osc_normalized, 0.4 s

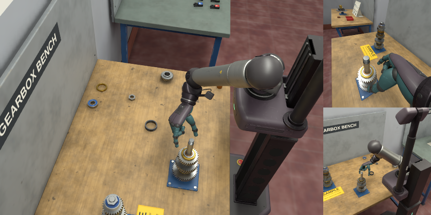R 330 238 217, -34 36 -87, 72 69 0, 53, tips 16 0 125, 15 92 126, 6 43 74, -10 40 66, -21 40 60. Base. Camera 389 967 1236, 4 -65 -76, -99 -14 6

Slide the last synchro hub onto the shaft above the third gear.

[0.026, -0.574, -0.152, 0.014, 0.011, -0.101, -0.12, 0.001, -0.020, -0.002, 0.000, 0.029, -0.005, 0.000, 0.003, 0.006, 0.000, -0.002, 0.010, -0.001, -0.003, 0.006, 0.000, 0.000, 0.000]
